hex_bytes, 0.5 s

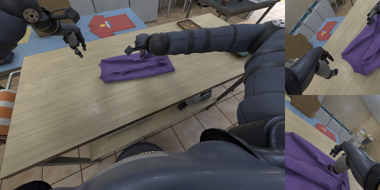R -13 355 487, -12 93 35, -30 -38 88, 31, tips 15 24 124, 24 70 125, 6 70 125, -10 40 66, -22 39 59. L -263 292 408, 0 100 0, -2 0 -100, 18, tips 15 -24 125, 15 -70 126, 7 -44 75, -10 -40 66, -22 -39 60. Base. Head -15 58. Camera 1294, 0 85 53, 100 0 0

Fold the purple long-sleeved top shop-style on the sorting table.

4578F471DA8A827614AE1800800800800800800800800800800800800800800800800800800800800800CF9800800800800800800800800800800800800800800800800800800800800
